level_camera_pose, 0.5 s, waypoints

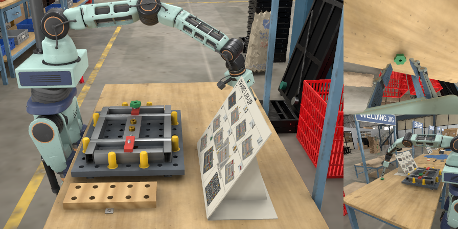R 299 643 1445, 31 93 22, -61 1 79, 61. Base. Camera 1523, -1 42 91, 100 2 0
R575661611531593522439501579061 B500500500

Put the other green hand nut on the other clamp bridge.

R574667611530593523438501579060
